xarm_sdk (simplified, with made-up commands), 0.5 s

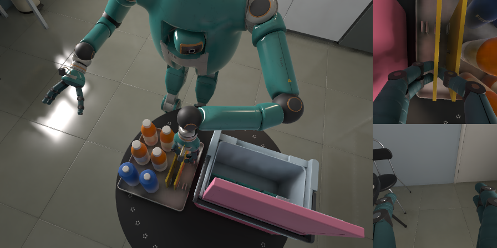R 466 -388 870, 94 -1 -35, -1 -100 -1, 126, tips 0 -75 146, 12 74 147, -12 74 147. L 503 129 840, 17 3 -99, -2 -100 -3, 2, tips 0 11 145, 12 -8 146, -12 -7 146. Base. Camera 755 187 1619, -44 -11 -89, -31 95 3
right.set_servo_cartesian([466.0, -387.5, 870.2, -177.8, -69.6, -2.8])
right.set_gripper_position(850)
right.move_thumb(0.0, -74.9, 145.6)
right.move_index(11.5, 73.7, 146.7)
right.move_middle(-11.5, 73.7, 146.7)
left.set_servo_cartesian([503.3, 128.6, 840.4, -178.3, -9.7, -1.4])
left.set_gripper_position(10)
left.move_thumb(0.0, 11.0, 145.1)
left.move_index(11.5, -7.7, 146.5)
left.move_middle(-11.5, -7.5, 146.3)
base.move(0.0, 0.0, 0.0)

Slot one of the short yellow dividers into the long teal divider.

right.set_servo_cartesian([466.3, -387.4, 870.2, -177.8, -69.6, -2.8])
right.move_index(11.5, 73.6, 146.8)
right.move_middle(-11.5, 73.6, 146.8)
left.set_servo_cartesian([503.2, 128.7, 865.4, -178.3, -9.9, -1.4])
left.set_gripper_position(0)
left.move_thumb(0.0, -13.3, 131.5)
left.move_index(11.5, 10.9, 136.8)
left.move_middle(-11.5, 10.2, 137.7)
base.move(-0.1, 0.0, 0.0)
